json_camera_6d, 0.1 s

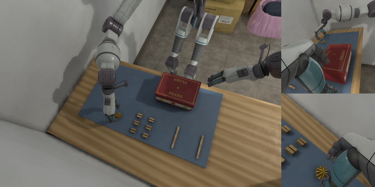R -150 120 960, 13 43 89, -23 89 -40, 56, tips 21 20 153, 30 96 154, 6 96 154. L 411 -71 828, -12 18 98, 97 -19 15, 75, tips 21 -10 153, 30 -106 155, 5 -106 154. Base. Camera 965, -13 -43 -89
{"right": {"position": [-0.150, 0.120, 0.960], "rotation": [0.964, 0.156, -0.216, -0.233, 0.888, -0.396], "gripper": 0.056, "thumb": [0.021, 0.020, 0.153], "index": [0.030, 0.096, 0.154], "middle": [0.006, 0.096, 0.154]}, "left": {"position": [0.411, -0.071, 0.828], "rotation": [-0.215, -0.964, 0.157, 0.969, -0.192, 0.153], "gripper": 0.075, "thumb": [0.021, -0.010, 0.153], "index": [0.030, -0.106, 0.155], "middle": [0.005, -0.106, 0.154]}, "base": [0.000, 0.000, 0.000]}

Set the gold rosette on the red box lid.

{"right": {"position": [-0.146, 0.130, 0.979], "rotation": [0.964, 0.156, -0.216, -0.232, 0.888, -0.396], "gripper": 0.056, "thumb": [0.022, 0.019, 0.153], "index": [0.029, 0.097, 0.154], "middle": [0.006, 0.096, 0.154]}, "left": {"position": [0.411, -0.071, 0.828], "rotation": [-0.215, -0.964, 0.156, 0.970, -0.191, 0.153], "gripper": 0.075, "thumb": [0.021, -0.010, 0.153], "index": [0.030, -0.105, 0.155], "middle": [0.005, -0.105, 0.154]}, "base": [0.000, 0.000, 0.000]}
